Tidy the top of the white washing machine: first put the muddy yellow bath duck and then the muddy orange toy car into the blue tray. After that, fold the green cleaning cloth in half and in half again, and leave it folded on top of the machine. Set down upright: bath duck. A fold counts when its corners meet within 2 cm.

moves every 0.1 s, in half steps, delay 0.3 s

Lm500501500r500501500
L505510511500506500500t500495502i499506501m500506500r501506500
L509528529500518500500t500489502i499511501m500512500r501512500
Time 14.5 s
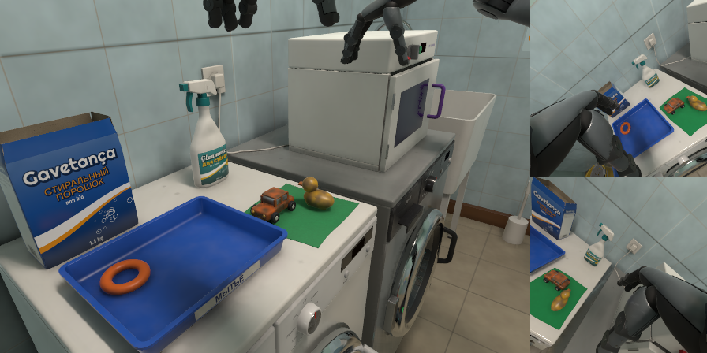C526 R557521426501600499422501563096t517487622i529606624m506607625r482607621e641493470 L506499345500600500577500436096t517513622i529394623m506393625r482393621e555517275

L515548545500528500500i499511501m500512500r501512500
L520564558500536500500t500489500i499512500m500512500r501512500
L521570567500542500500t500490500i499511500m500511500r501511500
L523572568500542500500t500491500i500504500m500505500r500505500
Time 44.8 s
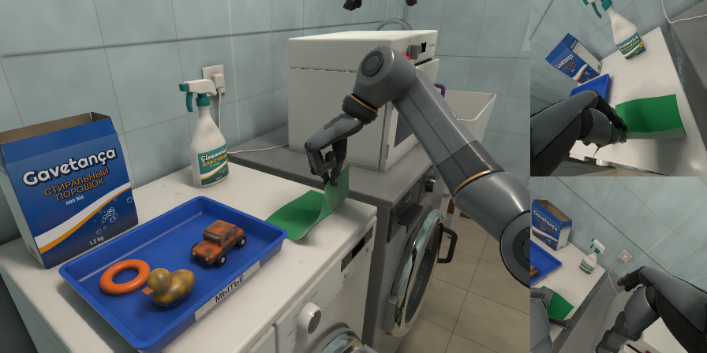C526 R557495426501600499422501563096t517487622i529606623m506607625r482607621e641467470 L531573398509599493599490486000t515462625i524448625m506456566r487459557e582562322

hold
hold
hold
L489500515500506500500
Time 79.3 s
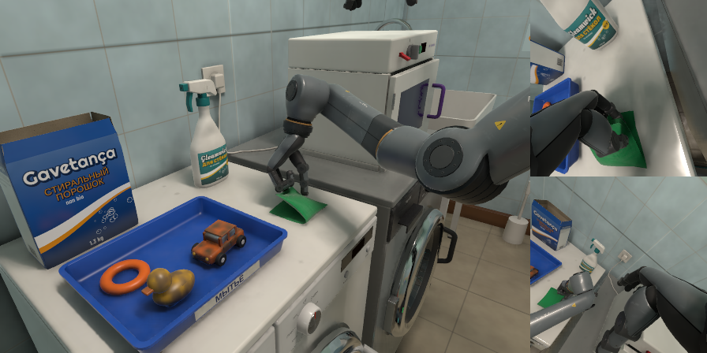C526 R557495426501600499422501563096t517487622i529606623m506607625r482607621e641467470 L517591418537589472591459490004t517468623i525439625m506456575r487460567e566548350

L490500510520504527500
L489500509522506528500
L487498511523508526500
L489492509522510524500
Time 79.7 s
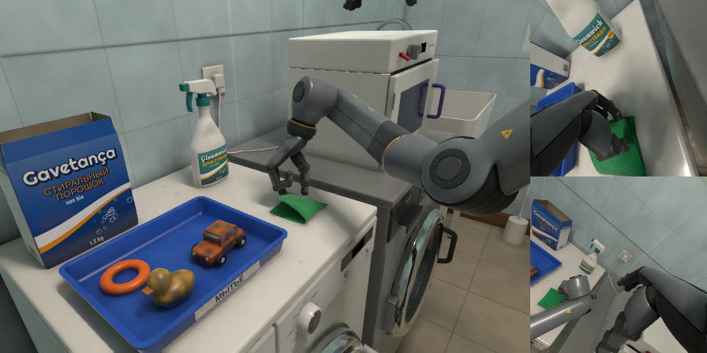C526 R557495426501600499422501563096t517487622i529606623m506607625r482607621e641467470 L515591420523595481595473484016t517476623i526431625m506456575r487460567e568552344

L489480505518510520500
L495464496511512513500
L500452490505512506500
L502450487502510501500
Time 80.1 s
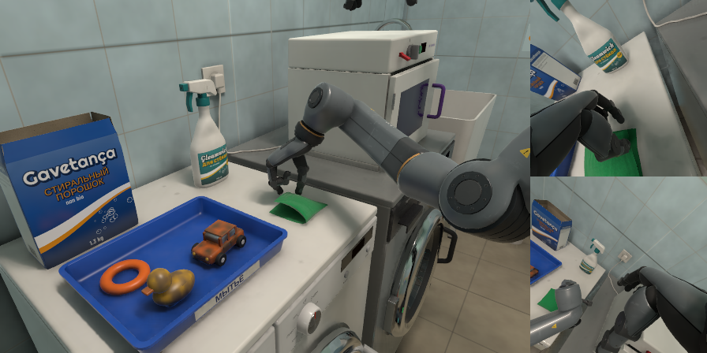C526 R557495426501600499422501563096t517487622i529606623m506607625r482607621e641467470 L512591422506600495597493476016t517476623i526431625m506456575r487460567e570555337

L502458487500508500500
L501476491
hold
hold
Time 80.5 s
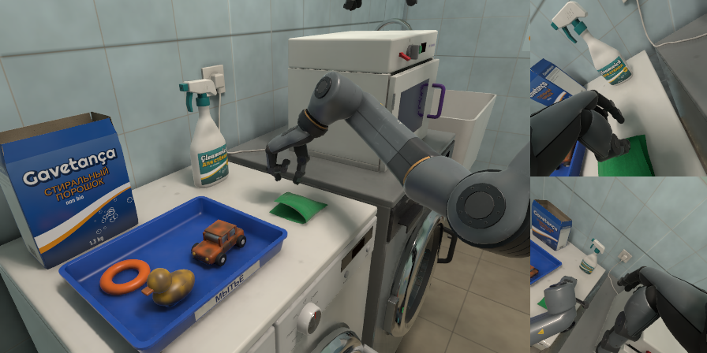C526 R557495426501600499422501563096t517487622i529606623m506607625r482607621e641467470 L511581421500600500595500468016t517476623i526431625m506456575r487460567e570556332

L500502497500502500500
L505506476500506500500e501502471
L509510450500508500500e508508444
L511514429500510500500
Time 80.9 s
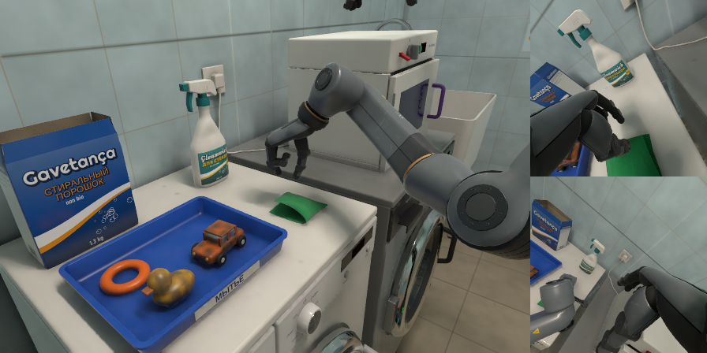C526 R557495426501600499422501563096t517487622i529606623m506607625r482607621e641467470 L511578420500600500594500466016t517476623i526431625m506456575r487460567e569556331

L512520422500512500500
L508530444500510500500
L501538471
L497538490498502499500
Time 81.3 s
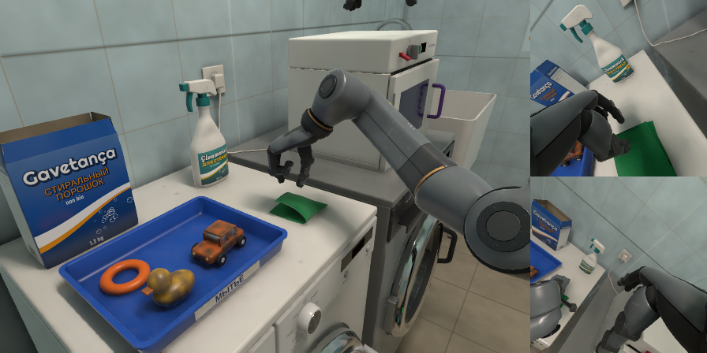C526 R557495426501600499422501563096t517487622i529606623m506607625r482607621e641467470 L513581408500600500592500460016t517476623i526431625m506456575r487460567e573558316

L496534499
L495528504
L496524502
L497514500
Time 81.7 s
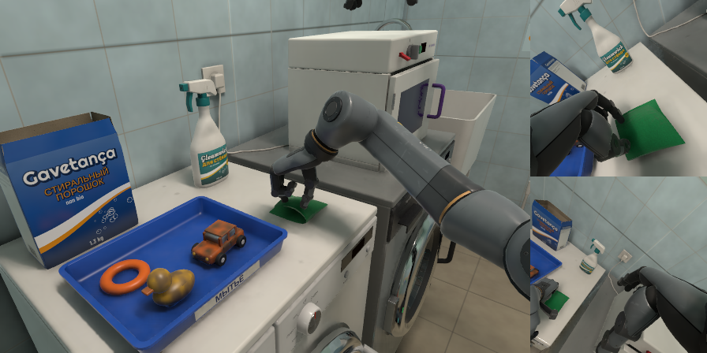C526 R557495426501600499422501563096t517487622i529606623m506607625r482607621e641467470 L514588402500600500590500457016t517476623i526431625m506456575r487460567e575558312

hold
Lt500502501
hold
hold
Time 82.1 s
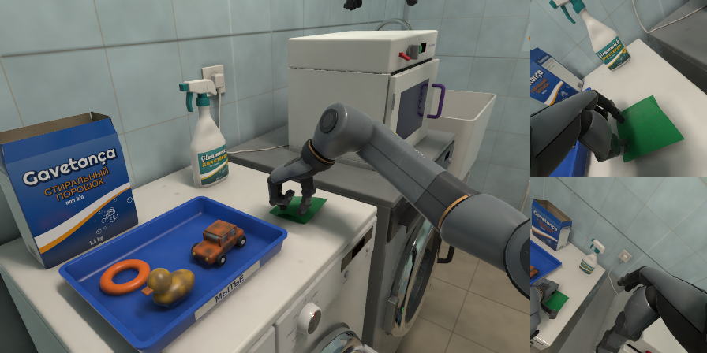C526 R557495426501600499422501563096t517487622i529606623m506607625r482607621e641467470 L513592402500600500590500456015t517475623i526431625m506456575r487460567e576559312

Lt500503500
hold
L499502502
L495496506
L490496510t501503501
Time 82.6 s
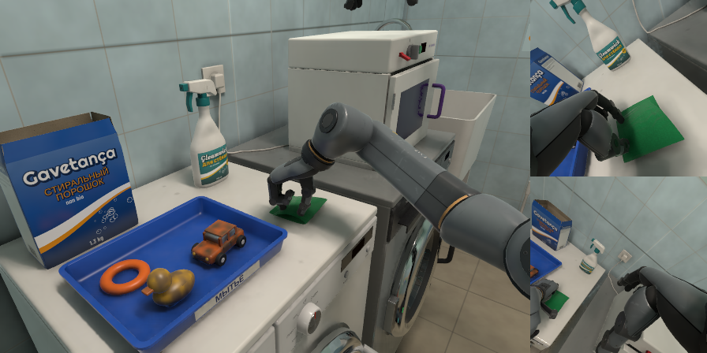C526 R557495426501600499422501563096t517487622i529606623m506607625r482607621e641467470 L512592403500600500590500456015t517475623i526431625m506456575r487460567e576559312

L488496513
L489494515t501500501
L491490513
L493474507t500498500
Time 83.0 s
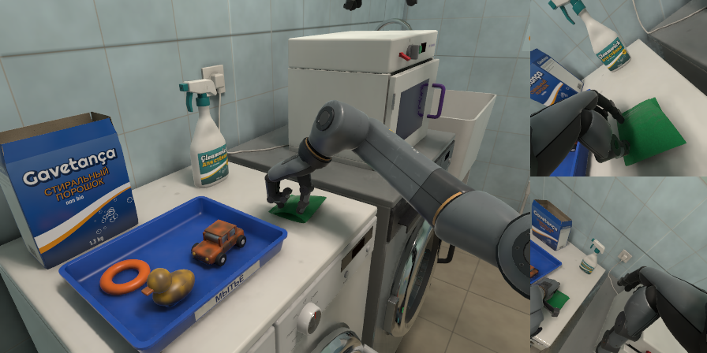C526 R557495426501600499422501563096t517487622i529606623m506607625r482607621e641467470 L511591404500600500590500457019t517479624i526431625m506456575r487460567e575558314

L496456502
L502446494502502501500t500498499
L509442484500504500500
L515432472500506500500e488490476
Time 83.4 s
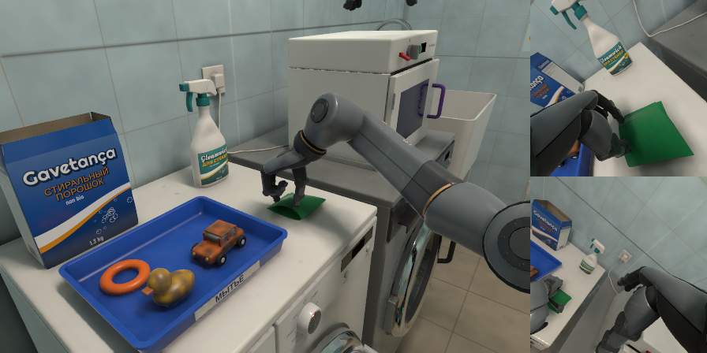C526 R557495426501600499422501563096t517487622i529606623m506607625r482607621e641467470 L509587406500600500590500457018t517478624i526431625m506456575r487460567e572558317

L518428464500508500500e489488470
L516440467501508498500
L512458477500506497500
L507478487
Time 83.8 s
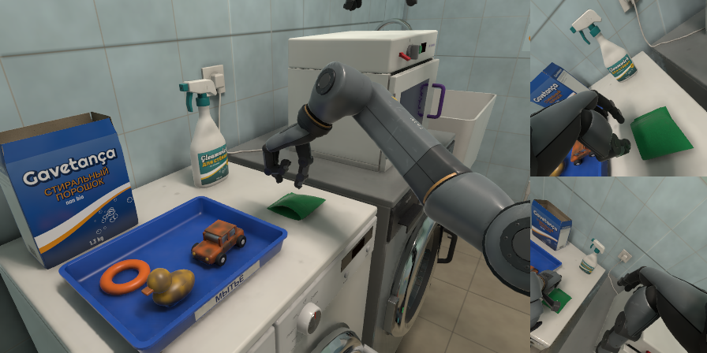C526 R557495426501600499422501563096t517487622i529606623m506607625r482607621e641467470 L511574402499600500588501453016t517476623i526431625m506456575r487460567e570556314

hold
hold
hold
L491522509
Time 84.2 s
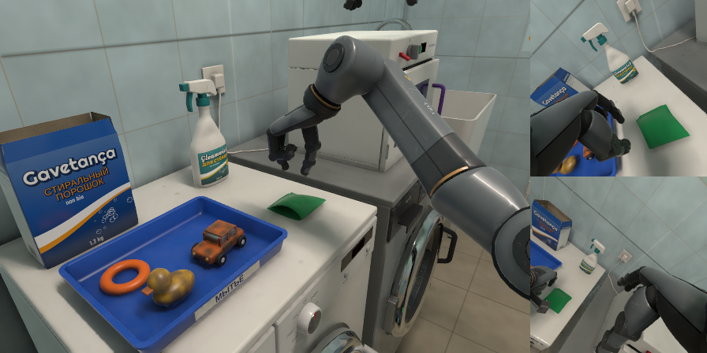C526 R557495426501600499422501563096t517487622i529606623m506607625r482607621e641467470 L514566397500600500587500450016t517476623i526431625m506456575r487460567e570555310

L480544520
L473564530
L471574533
L475564531
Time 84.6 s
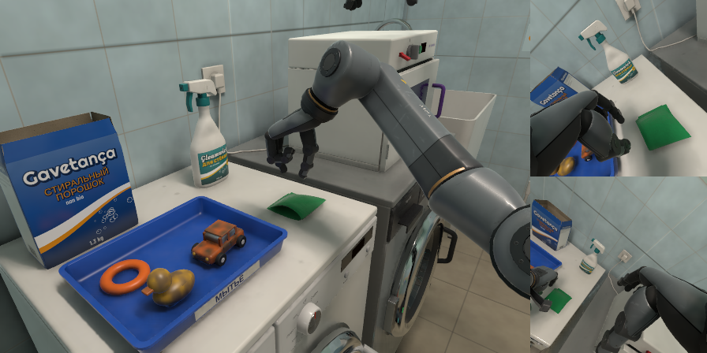C526 R557495426501600499422501563096t517487622i529606623m506607625r482607621e641467470 L512569399501600500587499450016t517476623i526431625m506456575r487460567e569555311

L481548526
L488532523
L494524523
L495522524
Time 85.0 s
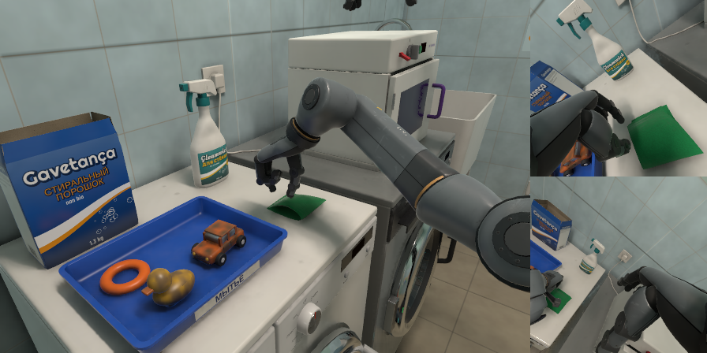C526 R557495426501600499422501563096t517487622i529606623m506607625r482607621e641467470 L506583406501600500587499450016t517476623i526431625m506456575r487460567e569556315

L494522525
L495520524
L496518519
L498510513
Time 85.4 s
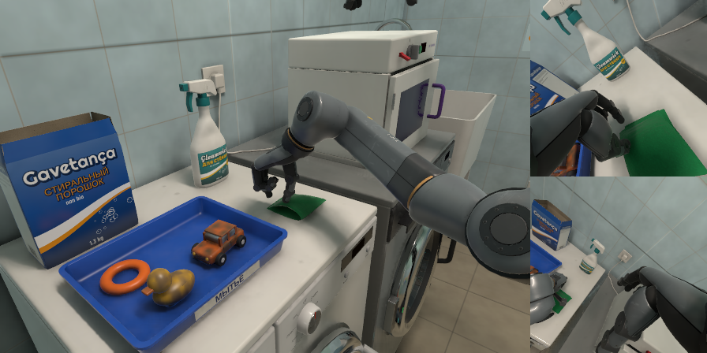C526 R557495426501600499422501563096t517487622i529606623m506607625r482607621e641467470 L505589411501600500587499450016t517476623i526431625m506456575r487460567e569556320

L500500503
L500480500
L501458498t500503500i501497500
L504444491t500509500i501491500
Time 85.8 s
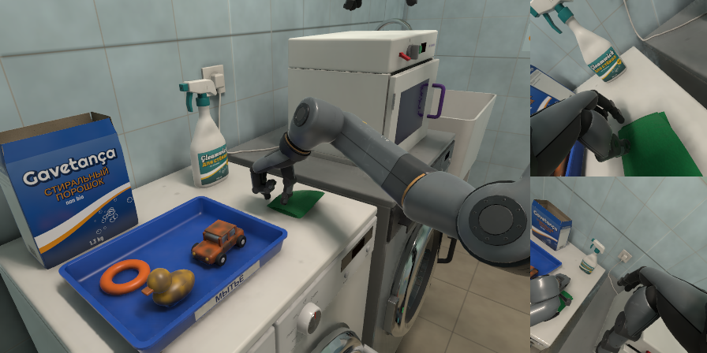C526 R557495426501600499422501563096t517487622i529606623m506607625r482607621e641467470 L504592415501600500587499450016t517477623i526431625m506456575r487460567e568555324

L510440480t500514500i501486500
L519436460t500512500e496496465
L528430441
L532430435500500500500
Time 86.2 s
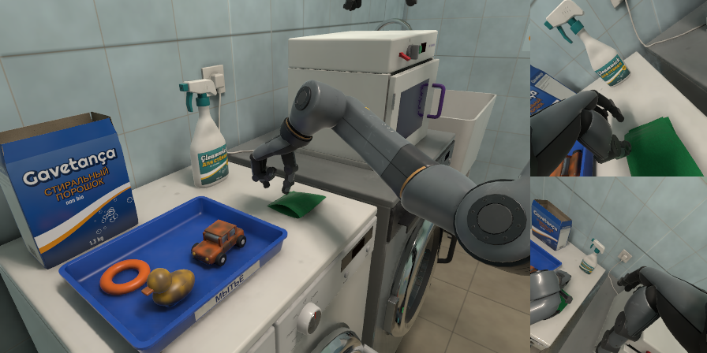C526 R557495426501600499422501563096t517487622i529606623m506607625r482607621e641467470 L504582413501600500587500450024t517482623i526425625m506456575r487460567e567555323

L531434436
L525446449
L516462464
L508480481
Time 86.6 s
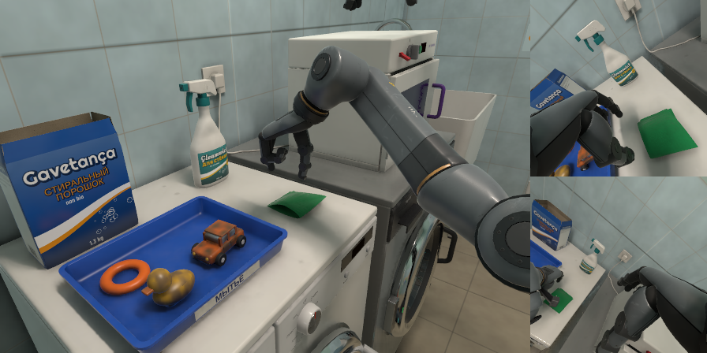C526 R557495426501600499422501563096t517487622i529606623m506607625r482607621e641467470 L510567401500600501587500450038t517491623i527416625m506456575r487460567e568554314

hold
hold
L500500500
hold
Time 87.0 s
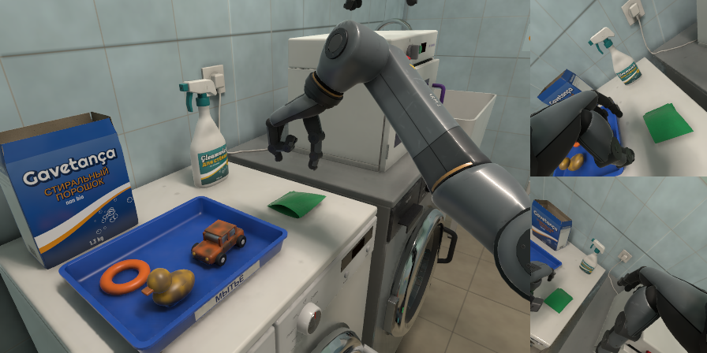C526 R557495426501600499422501563096t517487622i529606623m506607625r482607621e641467470 L513560394500600500587500450039t517492623i527416625m506456575r487460567e569554309

hold
hold
hold
hold
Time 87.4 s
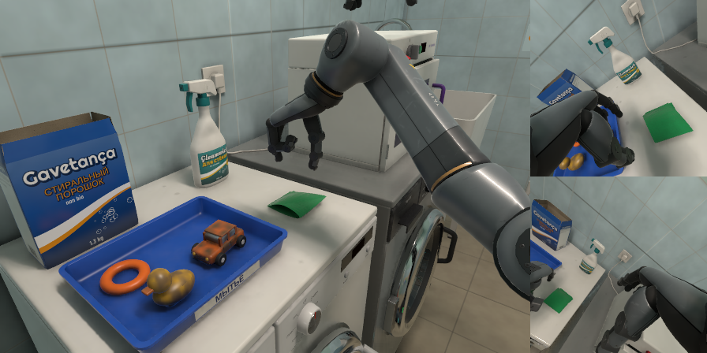C526 R557495426501600499422501563096t517487622i529606623m506607625r482607621e641467470 L513560394500600500587500450039t517492623i527416625m506456575r487460567e569554309

hold
hold
hold
hold
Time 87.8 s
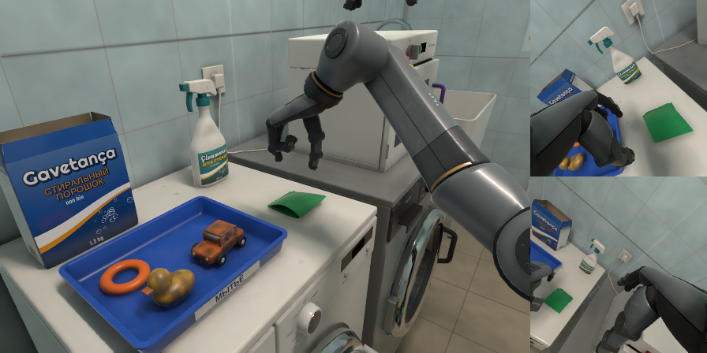C526 R557495426501600499422501563096t517487622i529606623m506607625r482607621e641467470 L513561394500600500587500450039t517492623i527416625m506456575r487460567e569554309

done
